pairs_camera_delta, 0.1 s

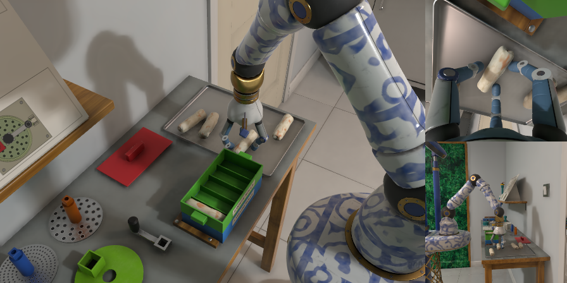R 80 -3 1020, 1 69 72, -82 -41 40, 50, tips 0 -33 147, 28 17 146, -29 17 146. Base. Camera 754, -1 -70 -72

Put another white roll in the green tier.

position x=+0 y=+0 z=+0 grip=-19 thumb thumb_x=+0 thumb_y=+11 thumb_z=+0 index index_x=-9 index_y=-6 index_z=+0 middle middle_x=+9 middle_y=-6 middle_z=+0 | base forward=+0 left=+0 turn_left=+0.0
